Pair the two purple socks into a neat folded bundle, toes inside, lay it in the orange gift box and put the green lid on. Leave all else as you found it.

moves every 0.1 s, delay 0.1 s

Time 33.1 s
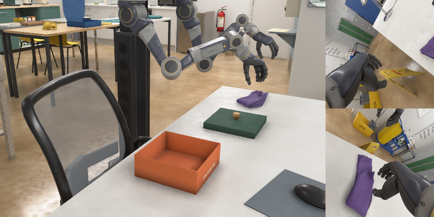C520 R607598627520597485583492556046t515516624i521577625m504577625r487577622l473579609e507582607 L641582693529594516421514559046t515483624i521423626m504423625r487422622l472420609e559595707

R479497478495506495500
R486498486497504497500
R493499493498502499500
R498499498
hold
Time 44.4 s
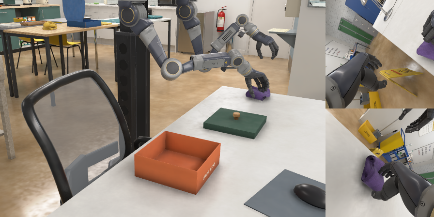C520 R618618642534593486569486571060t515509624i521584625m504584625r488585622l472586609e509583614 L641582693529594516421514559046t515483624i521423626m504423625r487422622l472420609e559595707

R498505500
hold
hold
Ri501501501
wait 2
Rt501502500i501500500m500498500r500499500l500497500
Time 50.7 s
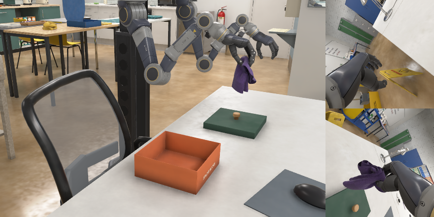C520 R580569577526591467596478514010t515544624i521572625m504565627r487563621l473565609e494585599 L641582693529594516421514559046t515483624i521423626m504423625r487422622l472420609e559595707

R473499455500507499500m500490497
R474499455500507499500
R474500455500508499500
R474500455500508499500
R474499455500508499500
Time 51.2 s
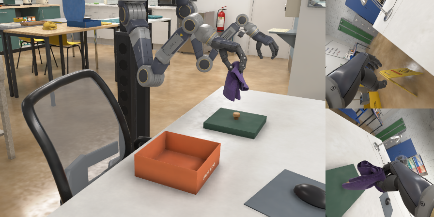C520 R566570552523590464597476500010t515544624i521572625m504565627r487563621l473564609e487586595 L641582693529594516421514559046t515483624i521423626m504423625r487422622l472420609e559595707

R474499455500508499500
R474499455500507499500
R474499455500507499500
R474499455500508499500
R474500455500508499500
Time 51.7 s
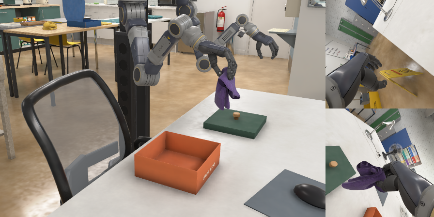C520 R551570526519590461596474487010t515544624i521572625m504565627r487563621l473564609e483584590 L641582693529594516421514559046t515483624i521423626m504423625r487422622l472420609e559595707

R474499455500508499500
R474499455499508499500
R474499456499508499500
R474499456500507499500
R474499455500507499500
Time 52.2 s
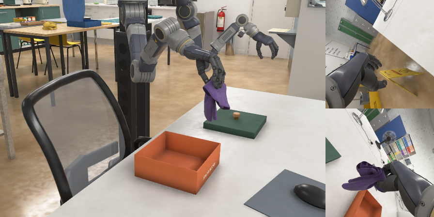C520 R537570501515590459592472473010t515544624i521572625m504565627r487563621l473564609e479578582 L641582693529594516421514559046t515483624i521423626m504423625r487422622l472420609e559595707

R474499455500508499500
R474499456499508499500
R475499457499508499500
R477499461500507499500
R481498467500506499500
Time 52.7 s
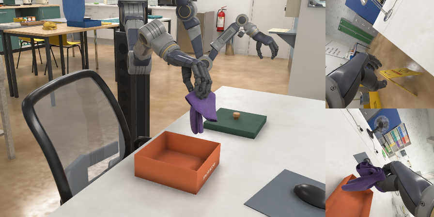C520 R522570476511590458587471460010t515544624i521572625m504565627r487563621l473564609e476567572 L641582693529594516421514559046t515483624i521423626m504423625r487422622l472420609e559595707

R486498477499504500500
R492498487499503500500
R496499495
hold
hold
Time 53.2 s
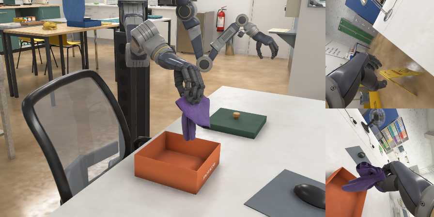C520 R517570466509590457584470455009t515544624i521572625m504565627r487563621l473564609e475558567 L641582693529594516421514559046t515483624i521423626m504423625r487422622l472420609e559595707

hold
hold
hold
R501498502
hold
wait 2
